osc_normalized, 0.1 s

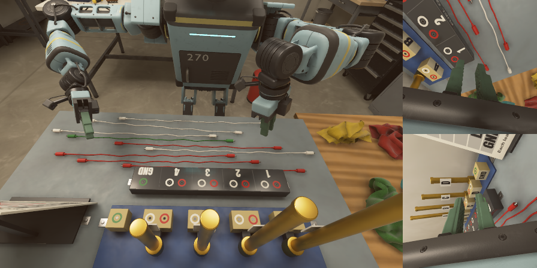R 513 -376 156, 84 45 -30, -11 -40 -91, 20. L 516 161 210, 9 19 -98, -74 67 6, 20. Base. Camera 869 -48 593, -64 3 -76, -1 100 5

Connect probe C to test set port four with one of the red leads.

[0.001, 0.017, -0.001, -0.012, -0.001, 0.017, 0.64, -0.001, 0.005, -0.002, 0.014, 0.000, 0.008, 0.64, 0.000, 0.000, 0.000]
